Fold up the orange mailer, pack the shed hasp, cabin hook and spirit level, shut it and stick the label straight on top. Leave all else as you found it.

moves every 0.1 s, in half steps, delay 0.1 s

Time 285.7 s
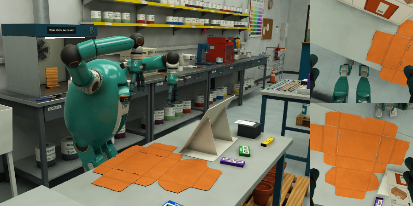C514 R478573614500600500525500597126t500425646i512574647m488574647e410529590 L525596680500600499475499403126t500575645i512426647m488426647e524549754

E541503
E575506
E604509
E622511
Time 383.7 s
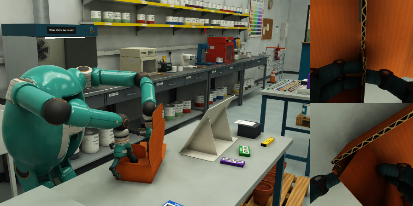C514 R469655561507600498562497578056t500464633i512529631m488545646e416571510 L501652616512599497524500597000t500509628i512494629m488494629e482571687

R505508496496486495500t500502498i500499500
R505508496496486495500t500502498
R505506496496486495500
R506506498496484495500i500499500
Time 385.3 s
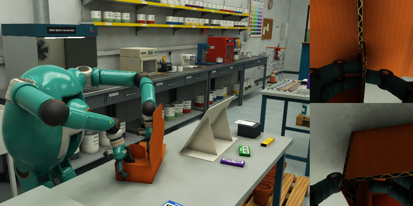C514 R472656561531595493525499597010t500488626i512514630m488516628e415572508 L501652615512599497525500597000t500509628i512494629m488494629e482571687

R506510506497496492500
Rm500493494
R505508509
hold
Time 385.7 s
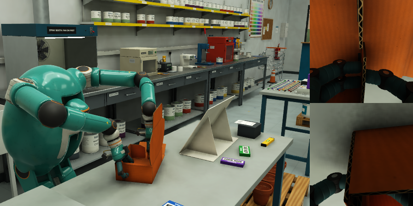C514 R473656561537593492522500597008t500488625i512513630m488515629e414572508 L501652615512599497525500597000t500509628i512494629m488494629e482571687

Rt500513493m500497498
R504508505e508498504
R505508502
R504508501
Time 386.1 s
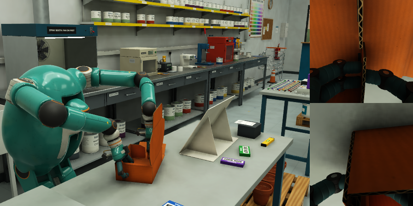C514 R473656561537593492522500598008t500488625i512512630m488513627e414572508 L501652615512599497525500597000t500509628i512494629m488494629e483571687

hold
R504508501i500481488m500498500 L498520507
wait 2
R504510501
R504514501
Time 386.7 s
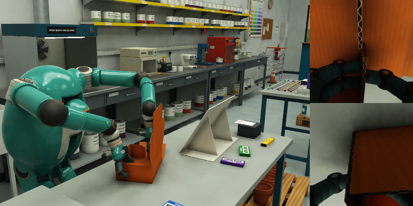C514 R473656561537593492522500598007t500488625i512513630m488514628e414572508 L501652615512599497525500597000t500509628i512494629m488494629e483571687

R504518501
R503520501 L498522507
R503520501
Rt500511495i500484493m500496497
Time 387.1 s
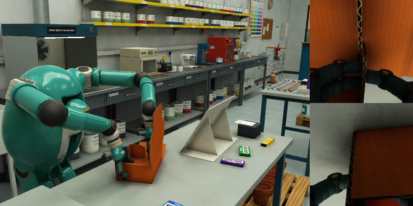C514 R473657561537592492522500598006t500489624i512512629m488513627e414572508 L501652615512599497525500597000t500509628i512494629m488494630e483571687

hold
hold
R503520501
hold
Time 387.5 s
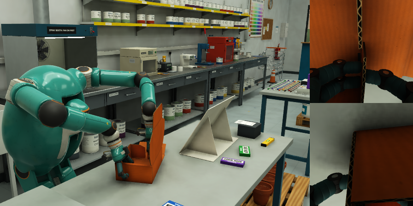C514 R473657561537593492522500598006t500489624i512511628m488512626e414572508 L501652615512599496525500597000t500509628i512494629m488494629e483571687

L498518507t500494497i500505498m500505498
L499512504t500500499i500501500m500501500
L499508504t500502500i500499500m500499500
R501518502 Lt500503500i500497500m500497500
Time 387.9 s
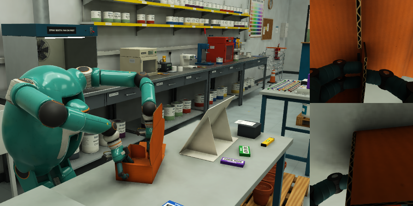C514 R473657561537593492522500598006t500489624i512511628m488512626e414572508 L501652616512599497525500597000t500510627i512494629m488494630e483571687

Lt500504500i500496500m500496500
Lt500508501i500490500m500490500
R501520502 Lt500510502i500488501m500488501
Lt500507502i500490501
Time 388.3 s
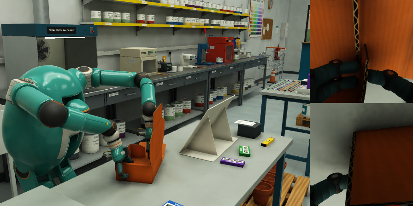C514 R473657561537592492522500598005t500489624i512511628m488512626e414572508 L501652616512599497525500597012t500517628i512488629m488487630e483571687

Li500494501
R501522502 L500504500
hold
Li500499500
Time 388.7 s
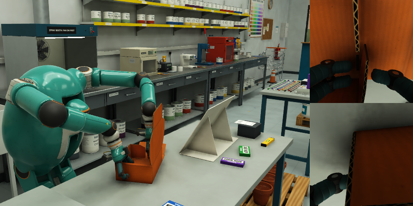C514 R473657561537592492522500598005t500489624i512511628m488512626e414572508 L501652616512599497525500597025t500522630i512480630m488480631e483571687

R501522502
hold
L502498499
L503480497
L504460494498500501500
L495440493494498508500
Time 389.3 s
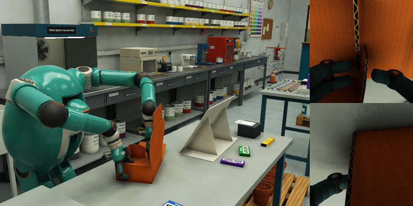C514 R473658561537592492522500598005t500489624i512511628m488512626e414573508 L501650616512599497524500597026t500522630i512479631m488479631e483570688

L487430492493496517500
L484434474492496520500
R501522502 L482446449493496517500e501480468
L485470427495498510500e502490440
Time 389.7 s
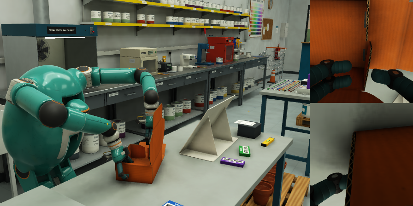C514 R473658561537592492522500598005t500489624i512511628m488512626e414573508 L498636613502600492522507597026t500522630i512479631m488479631e483565689

L491492410e502502421
L492504405e498510411
L494504405498500501500e492510412
L494500405
